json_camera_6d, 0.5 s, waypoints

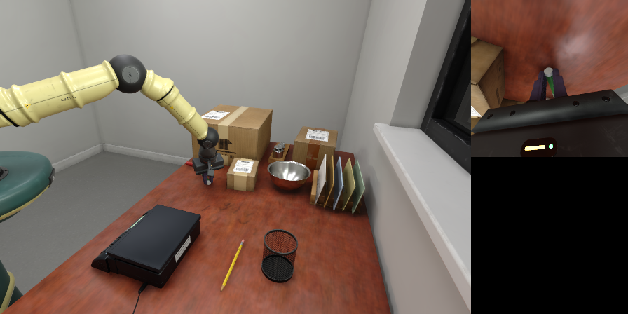R -112 95 995, -8 73 68, -91 23 -34, 14. Camera 527, 2 -91 -42
{"arm": {"position": [-0.112, 0.095, 0.995], "rotation": [0.403, 0.649, -0.646, -0.912, 0.226, -0.341], "gripper": 0.014}}

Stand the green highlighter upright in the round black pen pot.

{"arm": {"position": [-0.073, -0.009, 0.869], "rotation": [0.426, 0.275, -0.862, -0.900, 0.225, -0.373], "gripper": 0.000}}
